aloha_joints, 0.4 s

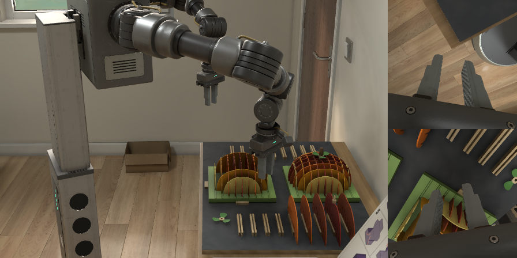R joints 82 65 -112 114 -64 -14 22, 386 -425 146, 0 1 -100, -91 -41 0, 26. L joints 89 15 -112 107 -69 -7 114, 454 115 185, 0 0 -100, -92 -40 0, 26. Torso joints 887. Base. Camera -353 -1663 888, 35 85 -39, 92 -39 -2
[1.558, 0.265, -1.949, 1.861, -1.207, -0.119, 1.985, 0.24, 1.436, 1.128, -1.961, 1.995, -1.114, -0.252, 0.391, 0.24, 0.887, 0.000, 0.000, 0.000]

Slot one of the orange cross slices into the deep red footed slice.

[1.558, 0.264, -1.950, 1.860, -1.208, -0.119, 1.986, 0.24, 1.460, 1.177, -1.978, 1.883, -1.094, -0.187, 0.553, 0.24, 0.887, 0.000, 0.000, 0.000]
